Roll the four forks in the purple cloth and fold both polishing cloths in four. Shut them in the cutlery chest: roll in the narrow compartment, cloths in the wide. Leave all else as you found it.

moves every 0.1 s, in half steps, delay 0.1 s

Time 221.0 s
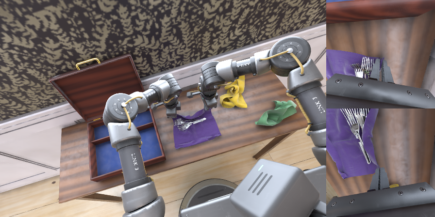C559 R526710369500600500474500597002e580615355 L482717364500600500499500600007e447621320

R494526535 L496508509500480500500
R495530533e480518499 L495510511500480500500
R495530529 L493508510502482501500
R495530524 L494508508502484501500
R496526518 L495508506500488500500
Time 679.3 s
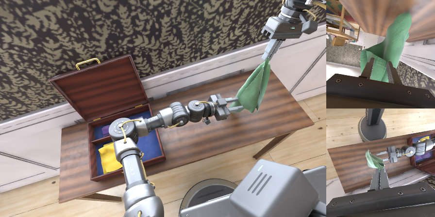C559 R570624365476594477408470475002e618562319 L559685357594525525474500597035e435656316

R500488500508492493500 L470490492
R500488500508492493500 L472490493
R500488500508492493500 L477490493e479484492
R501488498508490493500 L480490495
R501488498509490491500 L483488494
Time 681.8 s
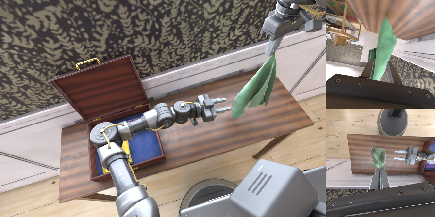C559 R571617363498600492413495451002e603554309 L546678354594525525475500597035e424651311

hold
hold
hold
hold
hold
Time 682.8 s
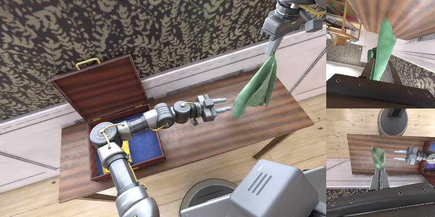C559 R571617363498600492413495451002e603554309 L546678354594525525475500597035e424651311

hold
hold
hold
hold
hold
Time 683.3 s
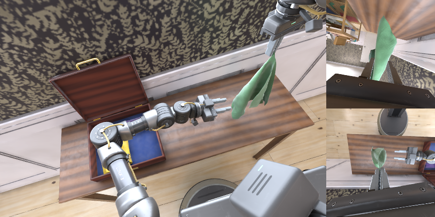C559 R571617363498600492413495451002e603554309 L546678354594525525475500597035e424651311

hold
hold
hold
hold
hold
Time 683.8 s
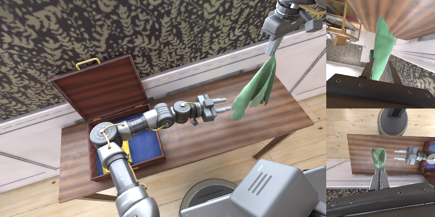C559 R571617363498600492413495451002e603554309 L546678354594525525475500597035e424651311

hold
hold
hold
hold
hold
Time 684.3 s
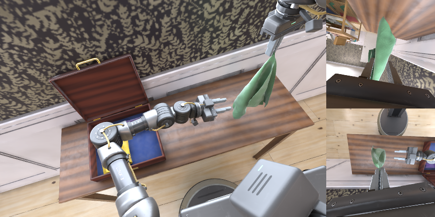C559 R571617363498600492413495451002e603554309 L546678354594525525475500597035e424651311

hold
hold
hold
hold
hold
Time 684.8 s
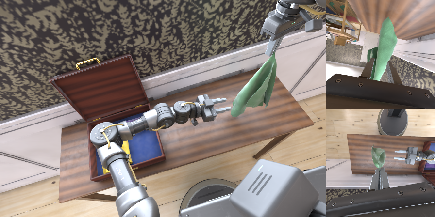C559 R571617363498600492413495451002e603554309 L546678354594525525475500597035e424651311

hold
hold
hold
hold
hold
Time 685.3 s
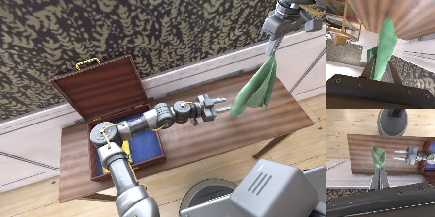C559 R571617363498600492413495451002e603554309 L546678354594525525475500597035e424651311

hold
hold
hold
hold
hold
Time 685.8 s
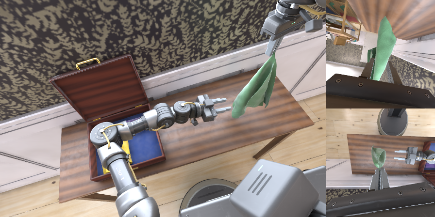C559 R571617363498600492413495451002e603554309 L546678354594525525475500597035e424651311

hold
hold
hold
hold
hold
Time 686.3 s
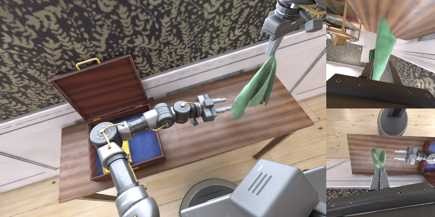C559 R571617363498600492413495451002e603554309 L546678354594525525475500597035e424651311

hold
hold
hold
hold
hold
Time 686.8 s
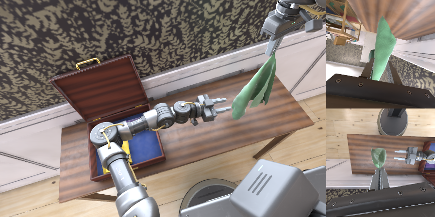C559 R571617363498600492413495451002e603554309 L546678354594525525475500597035e424651311

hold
R500498500500508500500 L496498498
R500498500501516498500 L493498497
R503500499501520498500 L490498497
R501500498499522497500 L488498497
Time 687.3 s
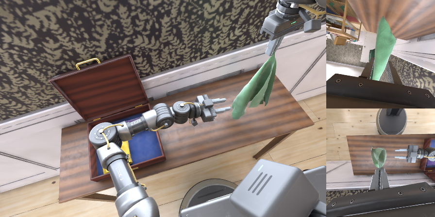C559 R571616363498600493409495459002e604554309 L544678354594525525474500597035e423651310

R502500501498524499500 L488498497
R502500501500528500500 L487498496
R502500501501528498500 L487498496
R503500499499530497500e506500501 L487496496
R501500498499530497500 L485496495
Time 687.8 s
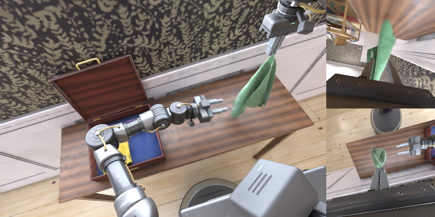C559 R571617363498600493402496481002e605555310 L541677353594525525475500597035e420650308

R501500498500532500500e505496494 L484498497
R502500501500532500500 L486500498
R502498501500532500500 L488498497
R502498501501530498500 L488496497
R502500501499530497500 L488498497
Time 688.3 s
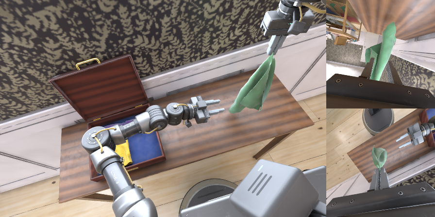C559 R572616363497600494400497508002e606555310 L538677352594525525474500597035e417650306

R503500499498530499500e504498497 L490498497
R500500500498530499500 L493500497
R503500499500530500500 L495500497
R502500501500530500500e508500502 L495500497500500500503
R502500501498530499500 L496500500
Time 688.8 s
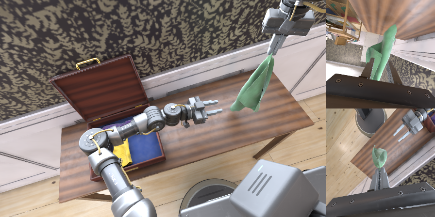C559 R572617364496600494406498534002e608555310 L536677351594525525474500597035e415650305

R502500501499532497500 L496500500
R500500500499532497500e504502500 L496500500
R502500501500534500500 L496500498
R503498499500534500500e506498496 L496500498
R503498499498532499500 L496500498500500500503
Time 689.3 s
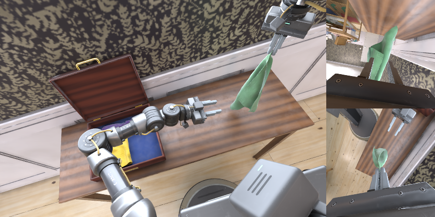C559 R572617364495600495419499559002e609555311 L535677351594525525475500597038e415650304

R503500499498532499500
R500500500498532499500e505498498
R502500501498530499500 L497500501
R503498499498528499500 L498500499500500500503
R503500499500524500500 L496500498
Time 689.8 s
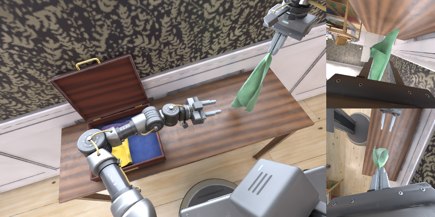C559 R573616364494600494438501578002e610555311 L534677351594525525475500597044e414649303

R502500501500522500500
R500500500500520500500 L498500499
R500500500498516499500e497498496
hold
R500498500500504500500
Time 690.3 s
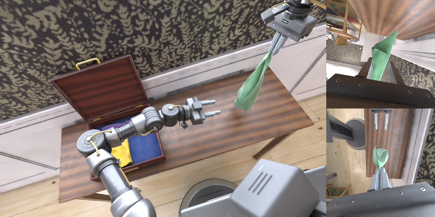C559 R573617364494600494450502587002e610556311 L534677351594525525475500597044e414650303

hold
hold
hold
hold
hold
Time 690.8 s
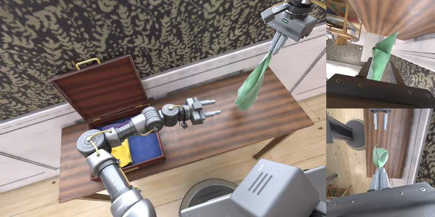C559 R573616364494600495451501587002e611556311 L534677351594525525475500597044e414650303

hold
hold
hold
hold
hold
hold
